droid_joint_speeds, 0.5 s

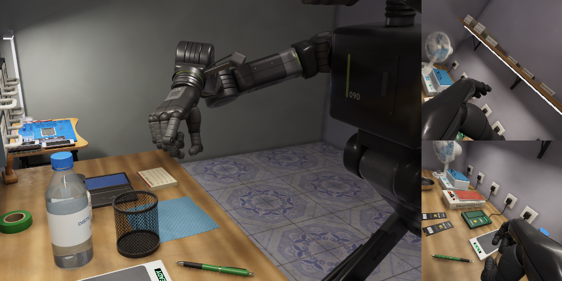R joints 76 16 -58 85 -118 62 -153, 577 74 176, 0 35 -94, 79 58 21, 13, tips 17 27 106, 17 67 108, 6 43 74, -10 40 66, -21 39 60. L joints 108 52 -64 132 32 -101 150, 496 210 477, 90 -40 -17, -41 -91 -10, 96, tips 15 12 123, 21 -106 124, 4 -106 125, -13 -107 122, -28 -104 102. Torso joints 238. Camera 797 669 433, -39 -86 -33, -91 41 1

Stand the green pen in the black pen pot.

[0.19, -0.35, -0.61, -0.55, 0.02, -0.25, -0.45, 0.86, 0.000, 0.000, 0.000, 0.000, 0.000, 0.000, 0.000, 0.000, 0.000, 0.000, 0.000, 0.000, 0.000, 0.000, 0.000, -0.01, 0.00, -0.01, 0.00, -0.01, 0.00, 0.00, 0.00, 0.000, 0.000, 0.000, 0.000, 0.000, 0.000, 0.000, 0.000, 0.000, 0.000, 0.000, 0.000, 0.000, 0.000, 0.000, 0.002]
